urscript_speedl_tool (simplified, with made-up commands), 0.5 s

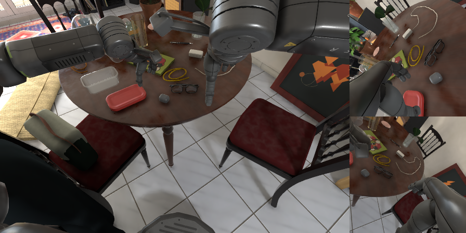R 83 280 311, 0 100 0, 22 0 98, 96, tips 15 -12 123, 21 106 124, 4 106 125, -13 107 122, -28 104 102. L -112 411 491, -11 99 2, -41 -3 -91, 63, tips 15 -8 124, 24 -86 125, 7 -86 125, -10 -40 66, -21 -39 60. Camera 1325, -1 80 60, 100 2 0

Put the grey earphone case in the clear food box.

right: speedl(in_tool([0.000, -0.001, 0.000, 0.00, 0.00, 0.00]), a=5)
right: rq_move(0)
right: set_thumb([0.000, 0.000, 0.000])
right: set_index([0.000, 0.000, 0.000])
right: set_middle([0.000, 0.000, 0.000])
right: set_ring([0.000, 0.000, 0.000])
right: set_little([0.000, 0.000, 0.000])
left: speedl(in_tool([0.073, -0.091, 0.066, 0.05, -0.23, 0.08]), a=5)
left: rq_move(86)
left: set_thumb([0.000, 0.000, 0.000])
left: set_index([0.000, 0.000, 0.000])
left: set_middle([0.000, 0.000, 0.000])
left: set_ring([0.000, 0.000, 0.000])
left: set_little([0.000, 0.000, 0.000])
